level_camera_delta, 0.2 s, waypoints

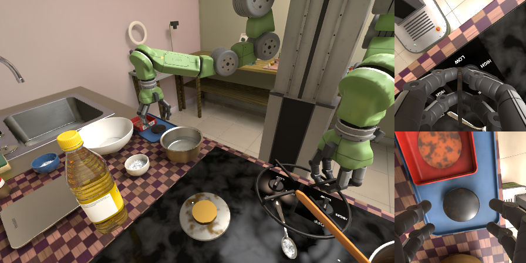R -199 389 686, 0 100 0, 77 0 64, 78, tips 18 -47 147, 18 47 147, -18 46 146, -18 -46 146. L 303 372 303, 5 100 1, 25 0 -97, 0, tips 19 6 146, 18 -9 146, -18 -5 145, -18 5 146. Base. Camera 444, -3 56 83, 100 5 0

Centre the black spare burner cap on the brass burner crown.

R502515500500500500493t500503500i500495500m500495500r500505500 L500499500500500500500t500477486i501533480m500529481r500470479 B500500500
